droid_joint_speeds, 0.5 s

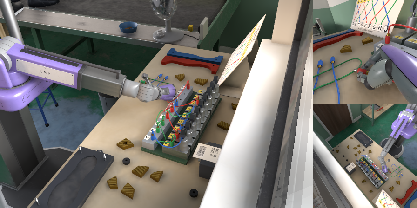R joints -14 76 155 62 -58 -33, 663 341 10, -35 62 -70, 83 55 8, 0, tips 20 38 120, 17 62 122, 6 33 80, -8 30 72, -16 31 63. Torso joints 590. Base. Camera 1186 -884 962, -34 72 -61, 92 40 -4

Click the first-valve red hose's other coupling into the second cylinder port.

[0.00, 0.02, -0.003, -0.01, -0.01, 0.02, 1.00, -0.001, 0.004, 0.000, -0.001, -0.004, 0.000, 0.002, -0.004, -0.013, 0.001, -0.001, -0.011, -0.001, 0.002, -0.006, 0.000, 0.000, 0.000, 0.000]
